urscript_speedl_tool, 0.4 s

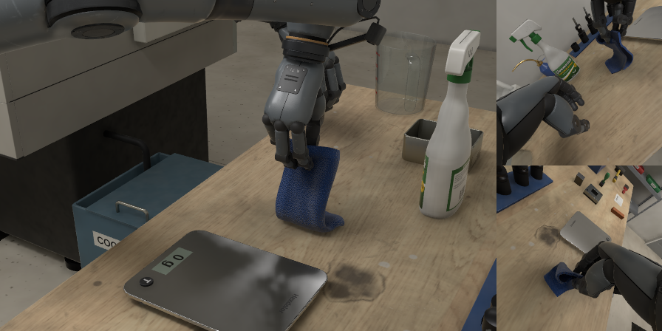R 80 422 859, 16 96 23, -53 28 -80, 3, tips 17 39 122, 25 58 124, 6 57 123, -14 43 57. L 96 430 1076, -3 100 1, -75 -3 66, 30, tips 17 -23 124, 26 -70 125, 6 -70 125, -15 -70 121. Camera 536, 0 45 89, 100 1 0

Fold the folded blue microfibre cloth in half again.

speedl(in_tool([0.003, -0.081, -0.095, 0.24, -0.05, -0.12]), a=5) # right
rq_move(255) # right
set_thumb([0.000, 0.000, 0.000]) # right
set_index([0.000, 0.000, 0.000]) # right
set_middle([0.000, 0.000, 0.000]) # right
set_ring([0.000, 0.000, 0.000]) # right
speedl(in_tool([0.000, -0.001, 0.000, 0.00, 0.00, 0.00]), a=5) # left
rq_move(176) # left
set_thumb([0.000, 0.000, 0.000]) # left
set_index([0.000, 0.000, 0.000]) # left
set_middle([0.000, 0.000, 0.000]) # left
set_ring([0.000, 0.000, 0.000]) # left
